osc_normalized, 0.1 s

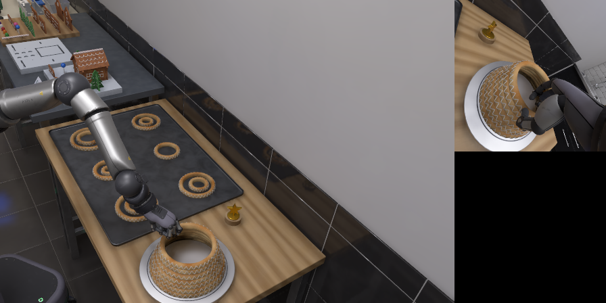R 68 -721 112, 0 1 -100, 11 -99 -1, 12, tips 15 22 91, 15 57 91, 6 37 60, -9 34 54. Base. Camera -652 -1095 1022, 77 23 -60, 35 -93 9

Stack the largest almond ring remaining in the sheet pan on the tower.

[0.009, 0.009, 0.039, 0.000, 0.000, 0.000, 0.67, 0.000, 0.000, 0.000, 0.000, 0.000, 0.000, 0.000, 0.000, 0.000, 0.000, 0.000, 0.000, 0.000, 0.000, 0.000]
